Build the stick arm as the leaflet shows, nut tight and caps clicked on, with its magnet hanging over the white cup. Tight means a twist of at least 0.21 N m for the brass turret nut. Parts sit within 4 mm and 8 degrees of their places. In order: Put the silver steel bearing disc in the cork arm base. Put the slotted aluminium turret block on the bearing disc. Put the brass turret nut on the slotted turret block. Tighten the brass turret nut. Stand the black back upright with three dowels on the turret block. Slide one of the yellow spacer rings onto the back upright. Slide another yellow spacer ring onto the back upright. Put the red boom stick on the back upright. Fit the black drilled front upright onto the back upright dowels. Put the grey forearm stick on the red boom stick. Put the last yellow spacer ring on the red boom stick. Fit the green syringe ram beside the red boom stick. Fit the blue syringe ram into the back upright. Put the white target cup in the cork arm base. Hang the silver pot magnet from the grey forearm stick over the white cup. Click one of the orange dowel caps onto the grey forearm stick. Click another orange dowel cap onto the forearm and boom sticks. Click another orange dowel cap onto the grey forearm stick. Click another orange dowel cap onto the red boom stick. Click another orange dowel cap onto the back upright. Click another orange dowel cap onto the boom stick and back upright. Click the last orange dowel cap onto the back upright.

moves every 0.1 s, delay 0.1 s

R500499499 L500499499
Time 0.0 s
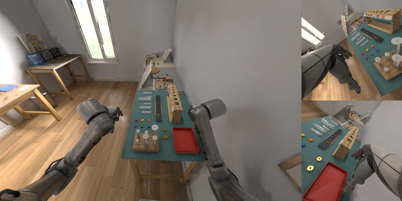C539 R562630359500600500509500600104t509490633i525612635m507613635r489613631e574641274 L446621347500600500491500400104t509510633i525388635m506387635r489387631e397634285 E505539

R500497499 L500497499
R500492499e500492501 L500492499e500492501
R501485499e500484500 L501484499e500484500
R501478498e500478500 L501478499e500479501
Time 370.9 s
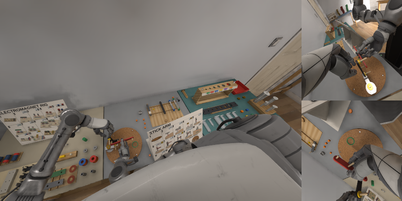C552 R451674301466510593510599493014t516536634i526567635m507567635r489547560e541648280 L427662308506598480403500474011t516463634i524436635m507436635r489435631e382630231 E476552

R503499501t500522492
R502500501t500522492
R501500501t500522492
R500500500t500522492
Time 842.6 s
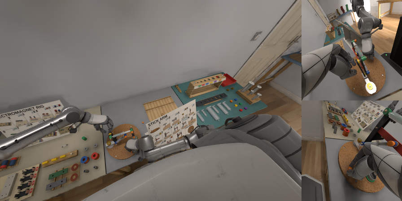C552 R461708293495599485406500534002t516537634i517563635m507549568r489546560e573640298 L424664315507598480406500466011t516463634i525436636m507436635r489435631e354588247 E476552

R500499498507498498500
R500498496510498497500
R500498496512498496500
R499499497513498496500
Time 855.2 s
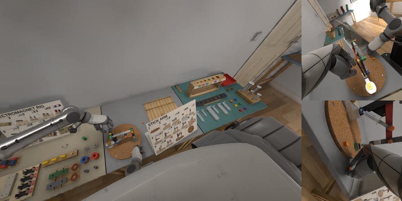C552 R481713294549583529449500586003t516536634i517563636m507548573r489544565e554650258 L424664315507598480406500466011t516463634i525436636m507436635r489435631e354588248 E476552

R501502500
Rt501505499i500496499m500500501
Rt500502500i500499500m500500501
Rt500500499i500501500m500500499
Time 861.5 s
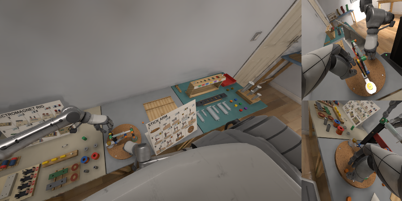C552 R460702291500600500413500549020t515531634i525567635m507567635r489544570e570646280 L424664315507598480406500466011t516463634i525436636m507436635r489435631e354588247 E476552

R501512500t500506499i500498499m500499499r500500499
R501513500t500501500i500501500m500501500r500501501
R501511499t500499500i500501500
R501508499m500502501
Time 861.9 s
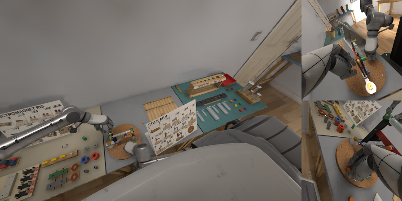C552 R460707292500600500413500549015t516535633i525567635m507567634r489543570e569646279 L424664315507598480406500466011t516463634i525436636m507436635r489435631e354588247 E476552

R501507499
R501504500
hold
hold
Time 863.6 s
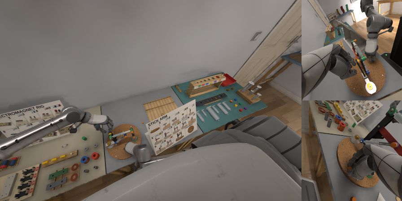C552 R460710292500600500413500549007t516538634i526562635m507560635r489544568e569646278 L424664315507598480406500466011t516463634i525436636m507436635r489435631e354588248 E476552

R501496499t501509497r500500497
R501492499t501510497r500500497
R501484499t501510497r500501497
R501479499t501510497r500501497
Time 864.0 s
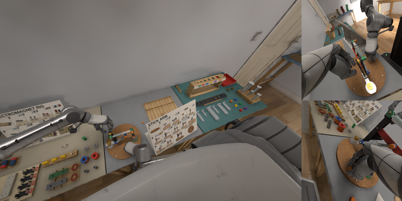C552 R460706292500600500413500549006t516538634i526562635m507559635r489544564e570646278 L424664315507598480406500466011t516463634i525436636m507436635r489435631e354588247 E476552

R501485499t501510497r500501497
R501494499t501510497r500501497
Rt501510497m499496498
Rt501510497r500501499
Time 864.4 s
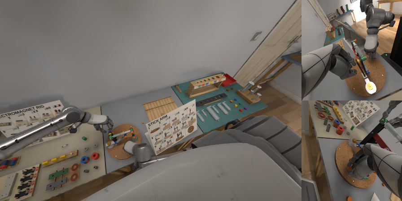C552 R460702291500600500413500549006t516538634i526562635m507559635r489546561e570646279 L424664315507598480406500466011t516463634i525436636m507436635r489435631e354588247 E476552

Rt501509497
Rt501509497
R501499500501499500500t500509497
R499497499506496498500t500509497e495500507
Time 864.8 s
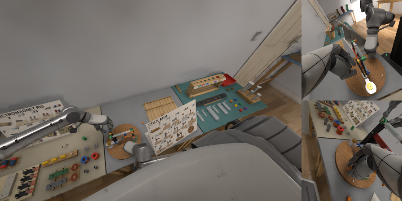C552 R460702291500600500413500549006t517538634i526562635m506559635r489546561e570646279 L424664315507598480406500466011t516463634i525436636m507436635r489435631e354588247 E476552

R497495497512492496500t500509497
R495493496515490495500t500509497
R495492496516489494500t500509498
R494491497516489494500t500509498
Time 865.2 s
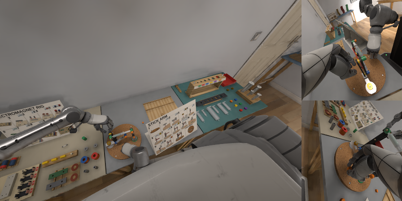C552 R459700291505598518408498538006t517538634i526562635m506559635r489546561e567646281 L424664315507598480406500466011t516463634i525436636m507436635r489435631e354588247 E476552

R495490497515490495500t500509498
R495490497515490495500t500509497
R494490497515489495500t500509497
R494489497515489495500t500509497
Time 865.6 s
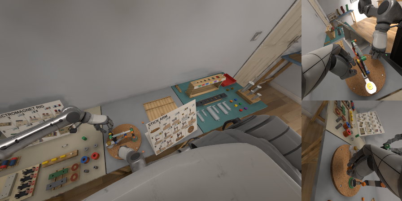C552 R455695291508590544402499521006t516538634i526562635m506559635r489546561e561646284 L424664315507598480406500466011t516463634i525436636m507436635r489435631e354588247 E476552

R495489497515490495500t500509497e486499511
R495489497515490494500t500509497
R494489497515490494500t500509497
R494489497515490495500t500509498
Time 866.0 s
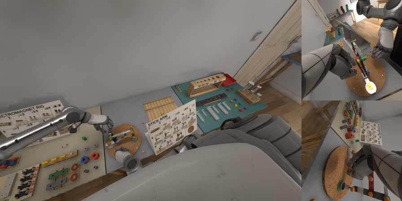C552 R453690291507577564400504505006t517538634i526562635m506559635r489546561e555646288 L424664315507598480406500466011t516463634i525436636m507436635r489435631e354588247 E476552

R494488498515490495500t500509498
R494488498515490495500t500509498
R494488498515489495500t500509497
R495488498515489494500t500509497
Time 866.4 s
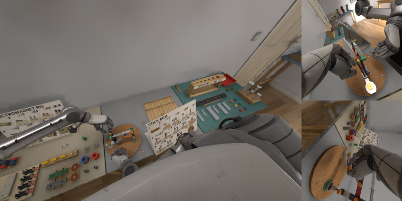C552 R450685291502562578401511494006t516538634i526562635m506559635r489546561e551646290 L424664315507598480406500466011t516463634i525436636m507436635r489435631e354588247 E476552

R495488498516490494500t499509497
R494488498516490495500t499509497e486495512
R494487498515490495500t499509497m500497499e487494514
R494488499515490495500t499509497
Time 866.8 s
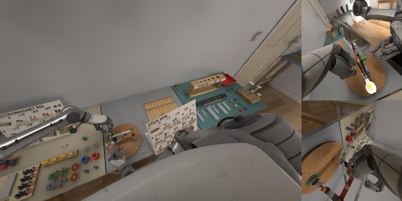C552 R446679291491540591405524481006t516538634i526562635m506559635r489546561e545644296 L424664315507598480406500466011t516463634i525436636m507436635r489435631e354588248 E476552

R494488500515490495500t499509498
R494487499515490495500t499509497
R495487499515490495500t499509497
R494486499515490494500t499509497
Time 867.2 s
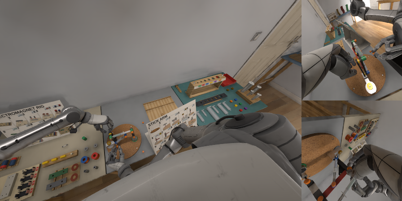C552 R443673291481522596410535474006t516538634i526562635m506559635r489546561e542642300 L424664315507598480406500466011t516463634i525436636m507436635r489435631e355588247 E476552

R494486500515490494500t499509497
R493484500514490495500t499509498
R492483501512492496500t499509498e487491517
R491487508507495498500t499509497
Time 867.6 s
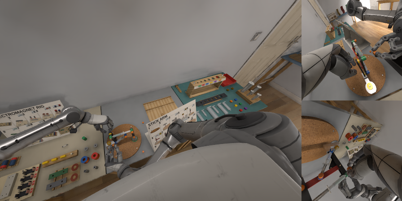C552 R438665291467502594418549470006t516538634i526562635m506559635r489546561e536638307 L424664315507598480406500466011t516463634i525436636m507436635r489435631e354588247 E476552

R492493514t499509497
R496497511t499509497
Rt499509497i499494498
Rt499509497
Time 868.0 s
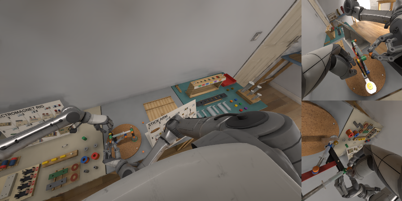C552 R436664295465500594419550470006t517538634i526562635m506559635r489546561e535636310 L424664315507598480406500466011t516463634i525436636m507436635r489435631e355588247 E476552

Rt499509497
Rt498509498
Rt498509498
Rt498509498
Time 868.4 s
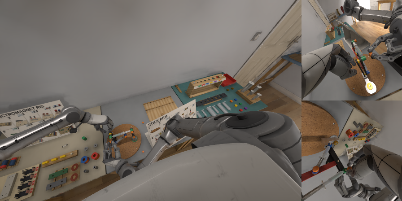C552 R436664295465500594419550470006t516538634i526562635m506559635r489546561e535636310 L424664315507598480406500466011t516463634i525436636m507436635r489435631e354588247 E476552

Rt498509497
R501499500t498509497
R501500502501500500500t498509497 L503499498
R501501504t498509497 L505499498
